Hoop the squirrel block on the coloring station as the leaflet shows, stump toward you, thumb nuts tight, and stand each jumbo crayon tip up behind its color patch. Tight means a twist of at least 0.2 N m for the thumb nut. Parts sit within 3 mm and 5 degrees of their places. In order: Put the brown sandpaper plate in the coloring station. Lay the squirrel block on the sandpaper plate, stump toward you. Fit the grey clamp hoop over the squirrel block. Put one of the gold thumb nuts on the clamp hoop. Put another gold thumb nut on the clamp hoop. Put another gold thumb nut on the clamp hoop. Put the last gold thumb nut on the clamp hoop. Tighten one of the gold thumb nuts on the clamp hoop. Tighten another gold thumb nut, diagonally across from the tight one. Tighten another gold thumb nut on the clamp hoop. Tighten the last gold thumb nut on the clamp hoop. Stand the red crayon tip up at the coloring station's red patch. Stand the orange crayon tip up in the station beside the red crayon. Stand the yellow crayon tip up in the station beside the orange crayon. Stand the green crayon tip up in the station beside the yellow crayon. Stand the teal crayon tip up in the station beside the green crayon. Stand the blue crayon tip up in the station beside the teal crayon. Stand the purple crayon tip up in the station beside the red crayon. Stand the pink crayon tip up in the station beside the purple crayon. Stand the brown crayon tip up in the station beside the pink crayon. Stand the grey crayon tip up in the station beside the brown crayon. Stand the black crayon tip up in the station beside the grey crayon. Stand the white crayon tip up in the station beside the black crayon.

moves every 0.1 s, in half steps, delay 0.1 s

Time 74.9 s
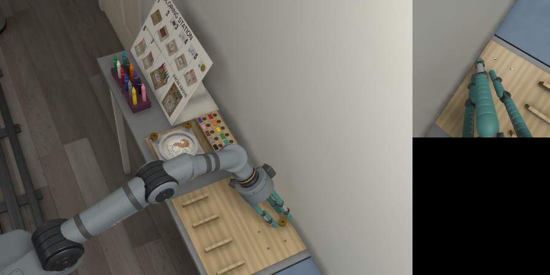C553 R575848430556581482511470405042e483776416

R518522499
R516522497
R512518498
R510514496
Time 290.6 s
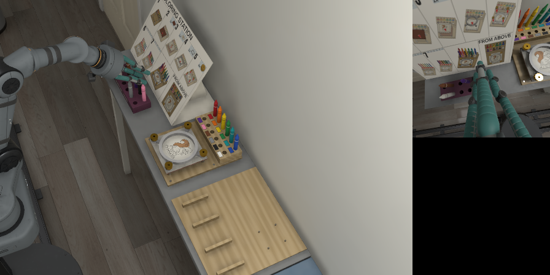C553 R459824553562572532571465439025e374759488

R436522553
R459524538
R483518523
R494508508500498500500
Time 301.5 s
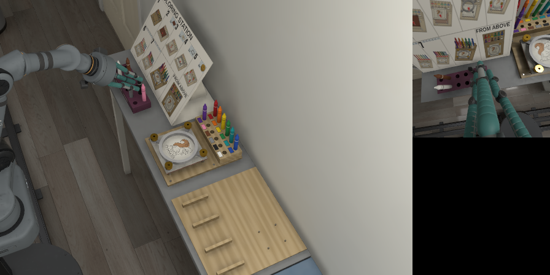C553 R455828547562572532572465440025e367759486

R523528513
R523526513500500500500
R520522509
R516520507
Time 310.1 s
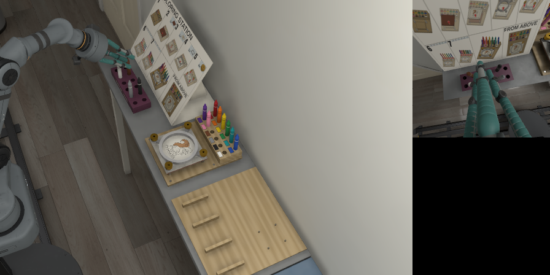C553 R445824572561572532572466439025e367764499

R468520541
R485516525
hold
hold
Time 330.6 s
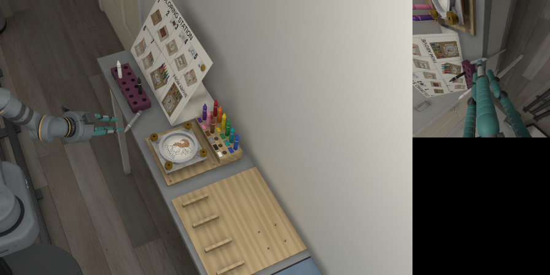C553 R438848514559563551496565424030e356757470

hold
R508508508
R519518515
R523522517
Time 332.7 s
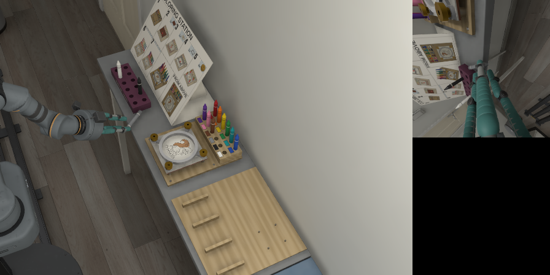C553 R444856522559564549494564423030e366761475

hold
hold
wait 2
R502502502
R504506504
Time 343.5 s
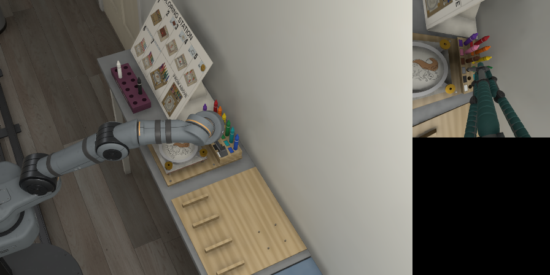C553 R526829504525573563520432571017e449786456

hold
hold
hold
hold
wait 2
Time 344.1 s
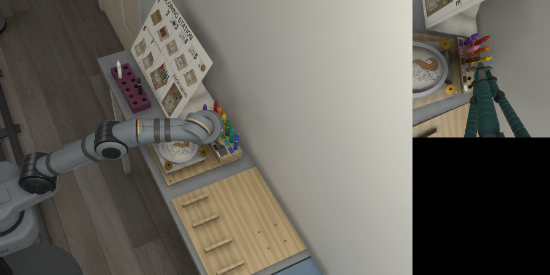C553 R525829504525574563520433571017e449786456

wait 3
R500502500
R500506500
R500510500
R500512500
R500512500
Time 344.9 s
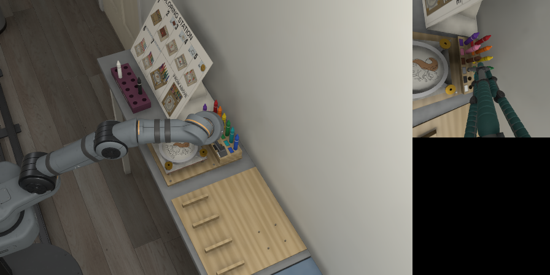C553 R526830504525574563520433571017e449786456

R500510502
R500510500
R500510500
R500512500
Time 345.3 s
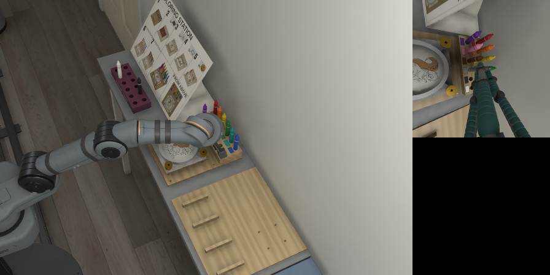C553 R526833504525574563520433571017e448786457

R500512500
R500510500e500512506
R500510500e498510506
R500512502
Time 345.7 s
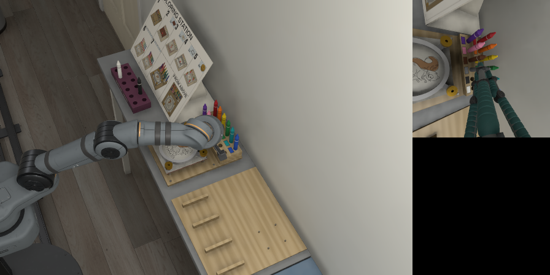C553 R526835504525574563520432571017e448788458

R500512500
R500508498
hold
R500502500
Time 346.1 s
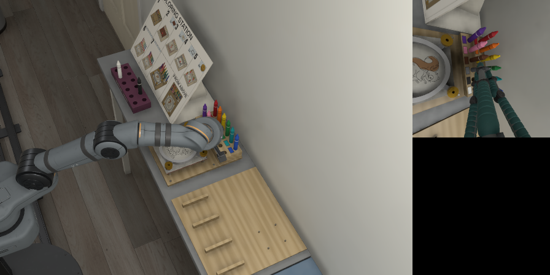C553 R525837504525573563520432571017e448788458

hold
hold
R500502500500500500510
R500502500500500500505
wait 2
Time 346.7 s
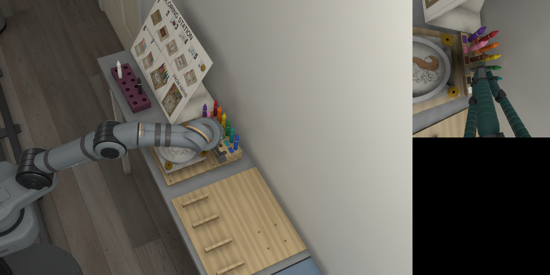C553 R526837504525573563520432571022e448788458

R498492494
R493480482
R481468481496494494500
R464460491491482484503
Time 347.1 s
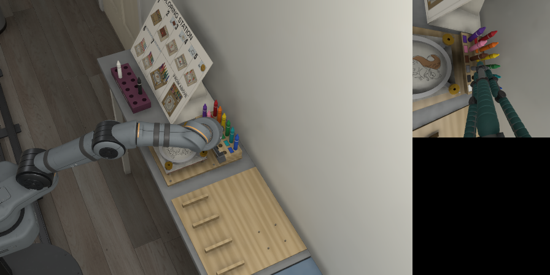C553 R524833501526574563518433572022e446785457

R445462516485468469500
R430472541476452451500
R424480557470438441500
R426486561466432437500
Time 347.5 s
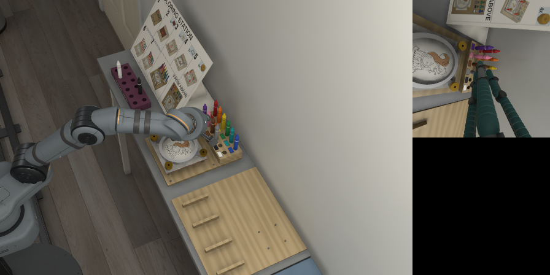C553 R510827509530574560471447580025e429774464

R434492555464432437500
R436492555462432437500
R440492552460432440500
R444494550458432440500
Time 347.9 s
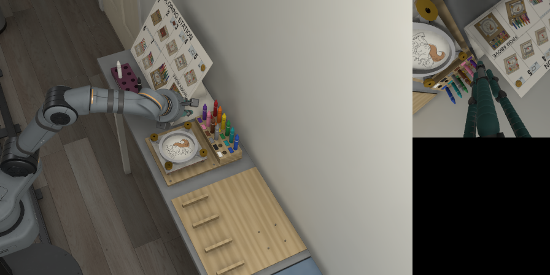C553 R498825519535575556424488564025e415769471

R448494548456432440500
R448494548456432442500
R450496546454432444500
R452496544452432446500
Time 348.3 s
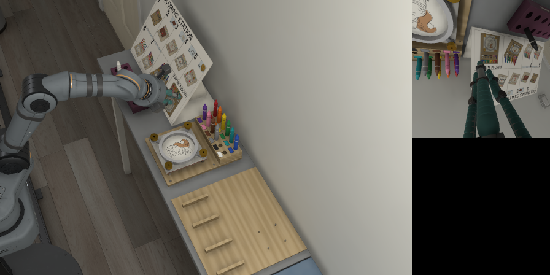C553 R485824531543575550411546506025e396763479

R452494546452430446500
R452496546450430448500
R450496546448432448500
R450494546448432450500
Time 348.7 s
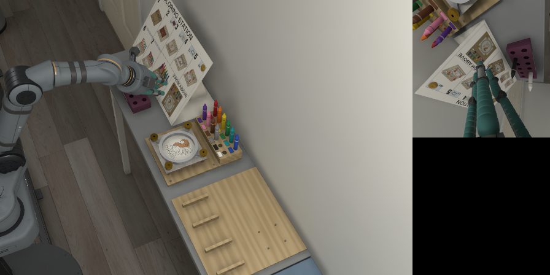C553 R475823541548575545449566445025e385761483

R448494548446432452500
R448494548446434452500
R444496552444432452500
R440494554442432454500
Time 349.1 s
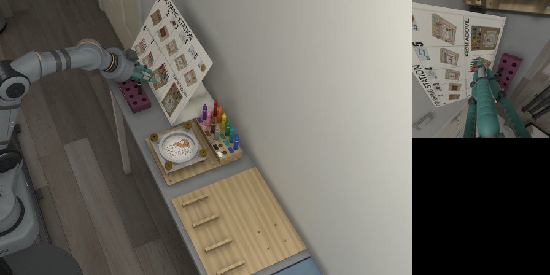C553 R465821550553574541501547412025e378760486

R438494558440434456500
R436494563440436458500
R436496565442440462500e467514539
R442498562449448468500
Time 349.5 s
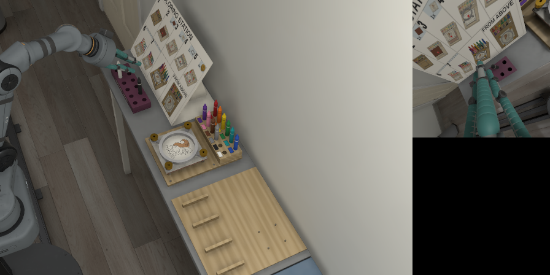C553 R451820563558573535555497416025e371761492

R454504552461460475500
R471508539475474483500
R487508525486484491500
R494504512
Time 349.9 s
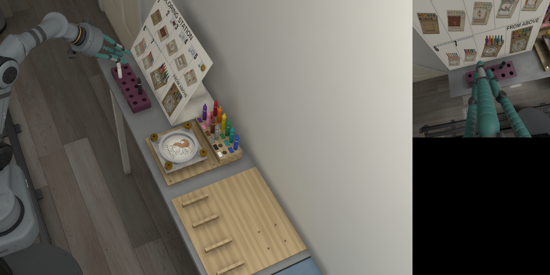C553 R442821574561572532571467438025e366764499

hold
hold
R500500500500500500500
hold
hold
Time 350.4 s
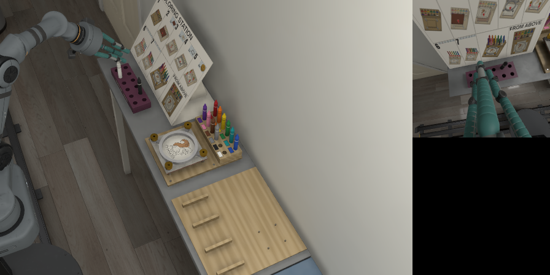C553 R442821575561572532572465440025e366764501

B500496500
B500483500
B501468500
R504496492 B501457500
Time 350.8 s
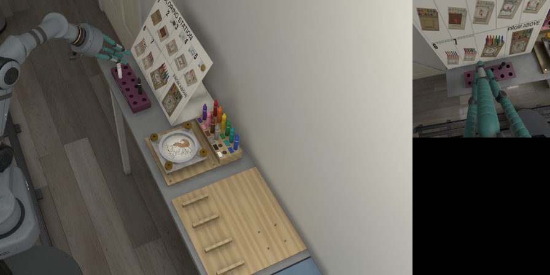C553 R443822571562572531572465440025e368764498

B501456500
B501466501
B500482501
hold
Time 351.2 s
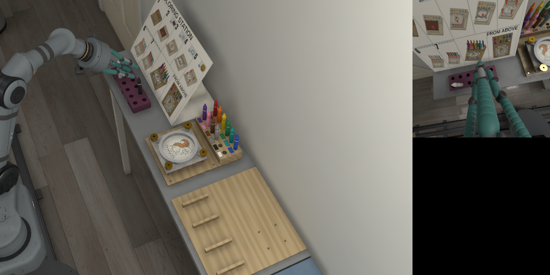C553 R451821555561572532572466440025e375764482

hold
hold
hold
hold
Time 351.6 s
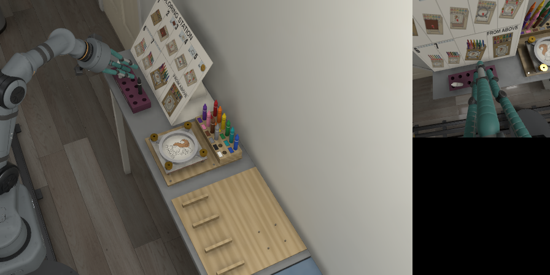C553 R451821556561572532572465440025e375764481

hold
R500516500
R500530500
R500534500
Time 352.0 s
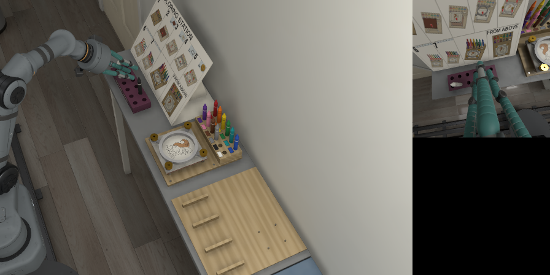C553 R451824556561572532572465440025e375764482

R500528500502500500500
R500516500
hold
hold
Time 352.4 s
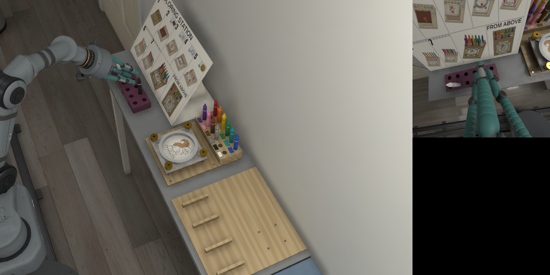C553 R451828556561572532572466440025e375765482

hold
R500500500
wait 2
R510510504
R518518509498502498500
R524524511
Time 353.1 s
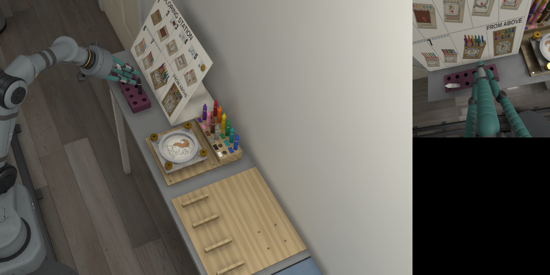C553 R452830556562572532572465440025e376765483

R523524513500500500500
R520524509
R516520507
R510510506
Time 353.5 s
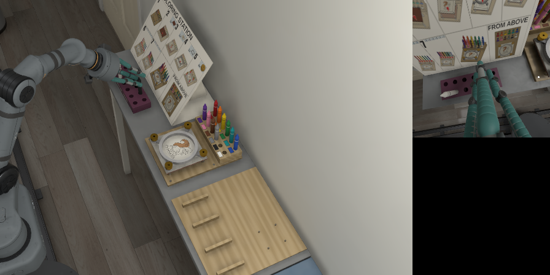C553 R457835558562572531572465440025e380769487

hold
hold
hold
R500500500500500500487
hold
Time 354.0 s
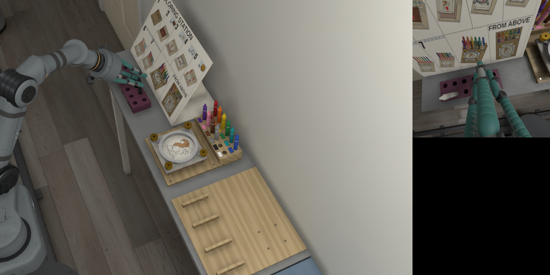C553 R458836559562572531572465440025e381769487

hold
hold
hold
hold
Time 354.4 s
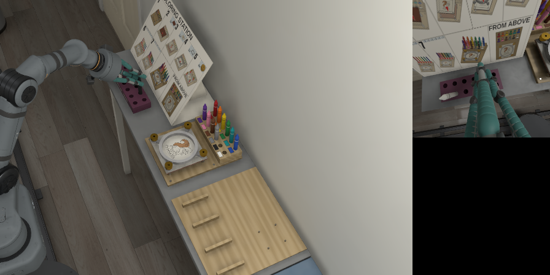C553 R458836559562572531572465440017e381769487

R500498500500500500494
R500482500
R500464500
R504452496
R514448491
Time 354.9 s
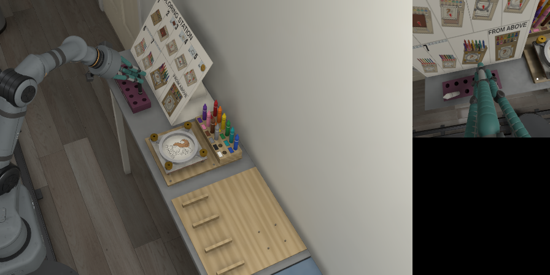C553 R458831559562572531572465440016e381768487

R541454472
R566462454
R580472437
R581478429502502500500
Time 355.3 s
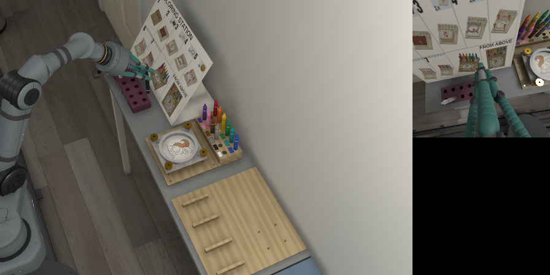C553 R468821552562572531572465440017e385766482

R579482425
R577486421
R575488421
R575490419
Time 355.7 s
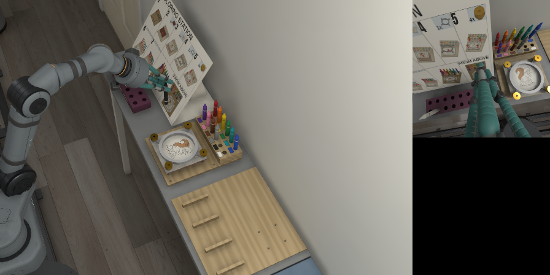C553 R485818535562572531571465439016e394762473

R573492419500502500500
R575492419500502500500
R577496419e547502470
R579500425500502500500
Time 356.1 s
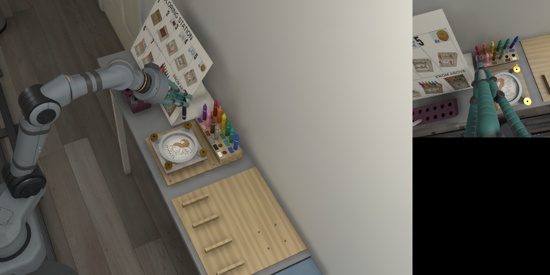C553 R501816517562572531570465438016e403761465

R584506431
R588514439
R588524451
R583532467
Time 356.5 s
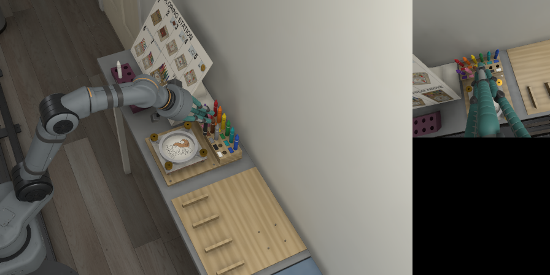C553 R520818502563572530570465438017e416763459

R560534486502502498500
R534530497
R512516504
R502506502
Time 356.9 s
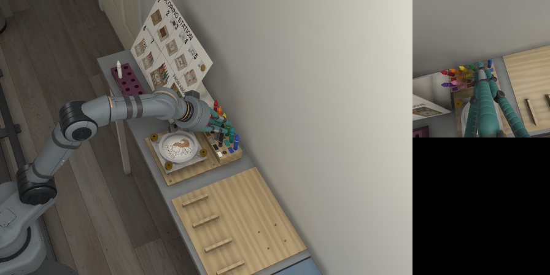C553 R531825499563572530569465437017e428768458

hold
hold
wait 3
R498500502
hold
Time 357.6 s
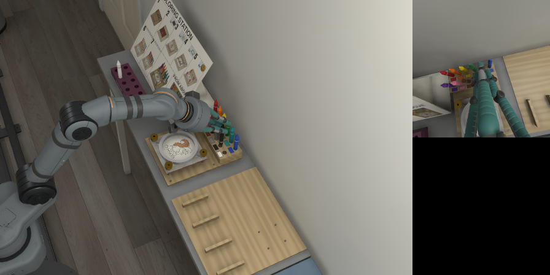C553 R531825499563571530569465437016e428768458

hold
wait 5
R500504498
R500508496
R500510498
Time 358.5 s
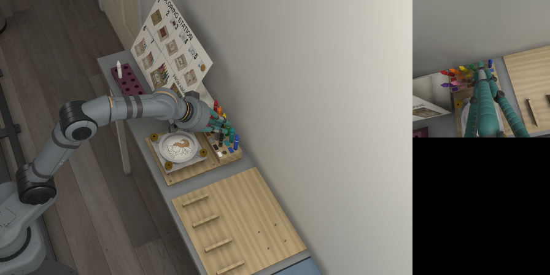C553 R531825499563571530569465437016e428768458

R500510500
R500512500
R500512500
R500510500
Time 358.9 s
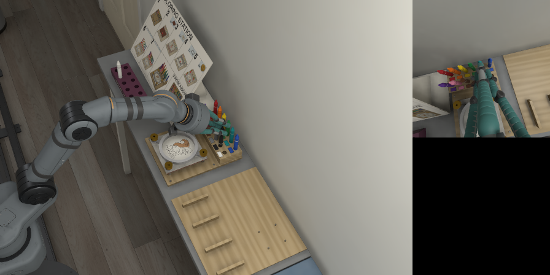C553 R531828499563571530569465437017e428768458

R498510500
R500510498
R500510498
R500510500
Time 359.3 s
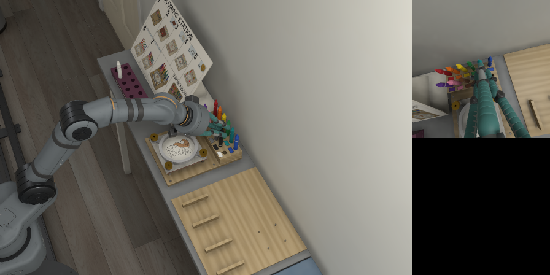C553 R531830499563571530569465437016e428768458

R500512500
R500512500
R500512500
R500510500
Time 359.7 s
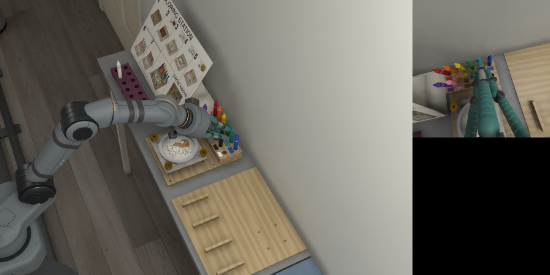C553 R531833499563571530569465437016e429769459

R500508500
hold
hold
hold
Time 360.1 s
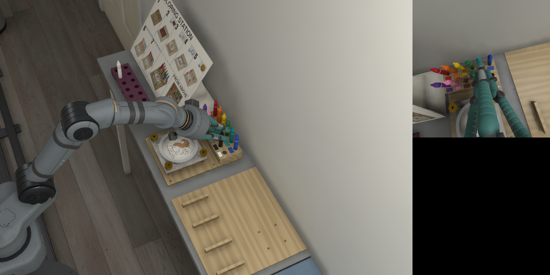C553 R531834499563571530569465437016e429769459

R500500500500500500510
R500500500500500500505
hold
hold
R494492498
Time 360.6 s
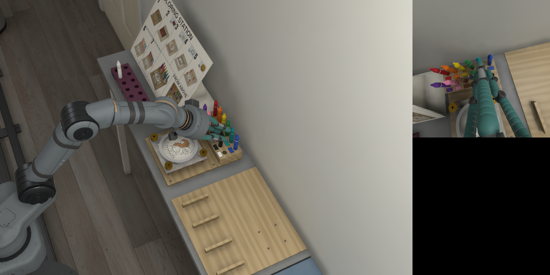C553 R531834499563571530569465437022e429769459

R484480493
R466470493
R450466500
R435472520500498502503
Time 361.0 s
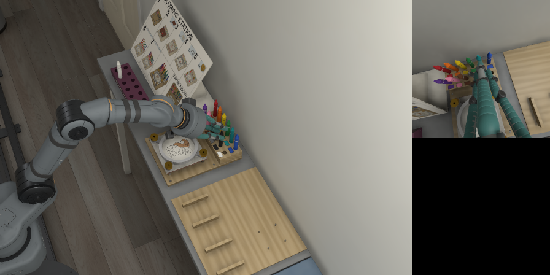C553 R527830498563571530569465437022e425766458

R422482543
R414490557
R414494563498500500500
R414498567
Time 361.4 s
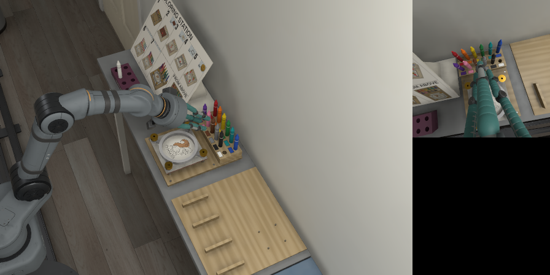C553 R509826507563571531570466437025e407761462

R416500567
R416500567
R416500567
R416500569
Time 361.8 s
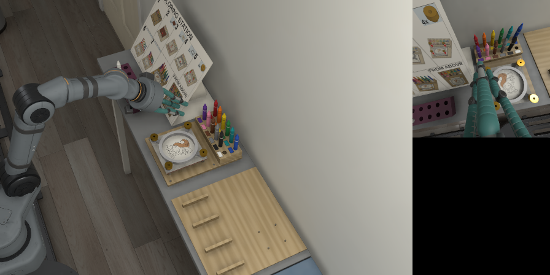C553 R493825520563571531570465438025e397761466

R416500569498498500500
R416500567
R418500567
R416500567
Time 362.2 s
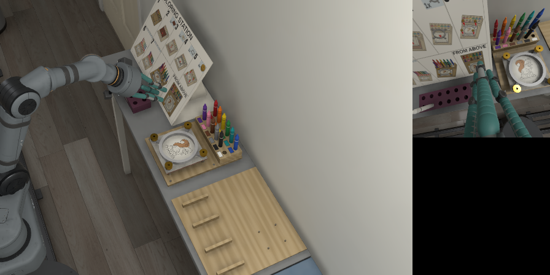C553 R475825535562572531571465439025e386761473

R416500567500498502500
R416500567e457514532
R418500567500498500500
R417500569
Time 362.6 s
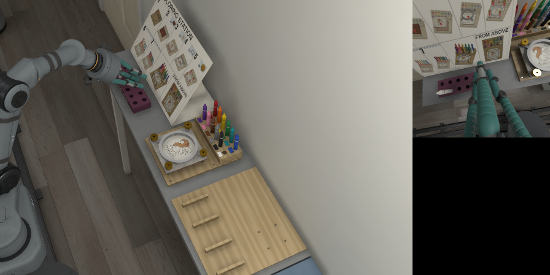C553 R454825552561572531572466439025e375765481

R419502571
R422506569
R428508567
R442510558500498500500
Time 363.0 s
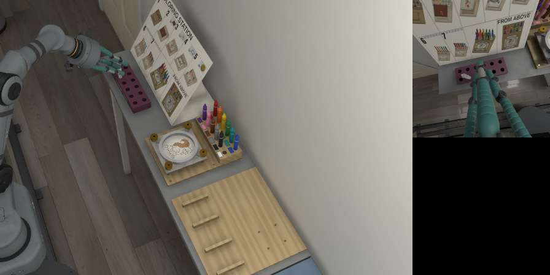C553 R439826565562572531572465439025e370768488

R464512543
R485510525
R496504510
hold
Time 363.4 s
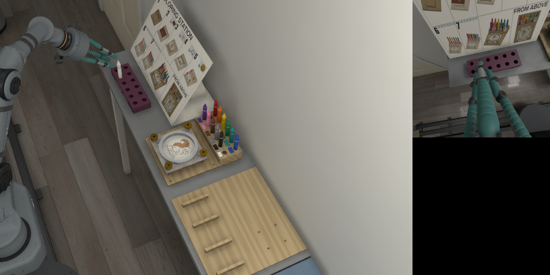C553 R430828575561573531572465440025e367773495

hold
R500500500
hold
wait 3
R510510506
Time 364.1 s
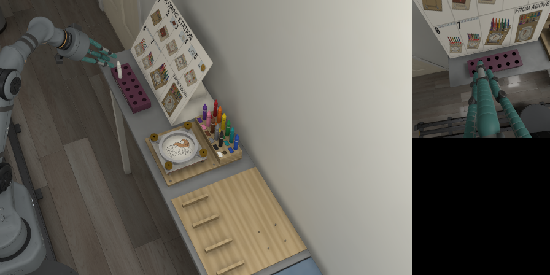C553 R430828575561572532572465440025e367773495

R520518511502500498500
R525526515
R523526513
R522524511
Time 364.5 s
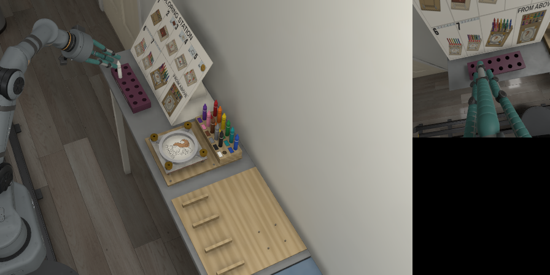C553 R434832577562572532572465440025e370776498

R520522509
R510514506
hold
hold
